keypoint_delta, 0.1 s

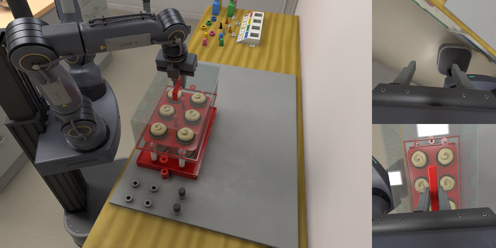R -19 528 686, 7 96 26, 96 0 -27, 16. L -177 536 1226, 0 100 0, 24 0 -97, 75. Base. Camera 800, 0 72 69, 100 0 0

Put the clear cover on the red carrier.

R502520500511499496481500504 L500500500 B500500500
